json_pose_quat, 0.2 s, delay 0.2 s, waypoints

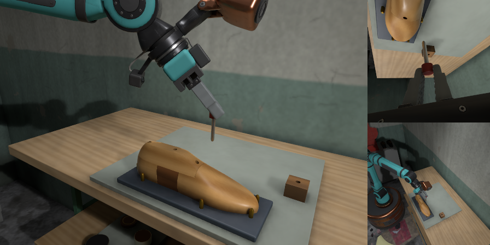R 781 -165 1026, 62 -15 -77, 23 97 0, 16. Base. Camera 616 -585 1156, 23 92 -33, 97 -23 3
{"arm": {"position": [0.781, -0.165, 1.026], "rotation": [0.338, 0.108, 0.934, -0.039], "gripper": 0.016}, "base": [0.000, 0.000, 0.000]}

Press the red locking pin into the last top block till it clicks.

{"arm": {"position": [0.712, -0.144, 1.018], "rotation": [0.330, 0.104, 0.937, -0.039], "gripper": 0.000}}
